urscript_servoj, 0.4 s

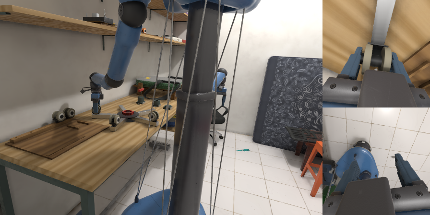R joints 69 -2 115 0 -113 -34, 195 -524 127, 0 0 -100, -57 -82 -1, 76. L joints 3 28 61 -1 -89 -120, 597 245 62, 1 1 -100, -89 45 0, 57. Torso joints 721. Base. Camera -716 576 483, 80 -53 -29, -54 -84 5
servoj([1.2009, -0.0391, 2.0083, -0.0002, -1.9712, -0.6002]) # right
rq_move(49) # right
servoj([0.0545, 0.4930, 1.0628, -0.0111, -1.5524, -2.0959]) # left
rq_move(99) # left
set_torso([0.721])
set_base([0.000, 0.000, 0.0000])

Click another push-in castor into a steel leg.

servoj([1.1925, -0.0372, 2.0132, -0.0032, -1.9784, -0.5931]) # right
servoj([0.0597, 0.4921, 1.0505, -0.0020, -1.5458, -2.1032]) # left
rq_move(126) # left
set_torso([0.719])
set_base([0.000, 0.000, -0.0001])
